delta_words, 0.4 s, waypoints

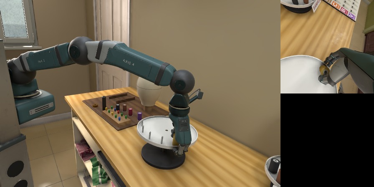R 139 376 584, -13 80 58, 18 60 -78, 37, tips 15 19 124, 24 71 125, 7 70 125. Camera 1308, 1 32 95, 100 -3 0

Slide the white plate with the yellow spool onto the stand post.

R left 7 down 9 near 2 cw 1 close 15t501512499i498490498m499492497
